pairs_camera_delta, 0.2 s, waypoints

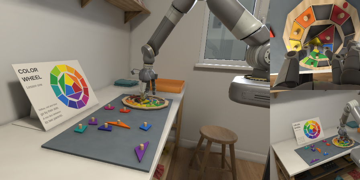R 59 39 1078, -10 95 30, 39 -24 89, 9, tips 0 -15 176, 30 106 171, 0 17 178, -30 105 171. Camera 341, 4 -97 -23

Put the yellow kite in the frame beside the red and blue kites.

position x=+0 y=+4 z=+1 grip=-9 thumb thumb_x=+0 thumb_y=+4 thumb_z=-2 index index_x=+0 index_y=+0 index_z=+0 middle middle_x=+0 middle_y=-5 middle_z=-2 ring ring_x=+0 ring_y=+0 ring_z=+0
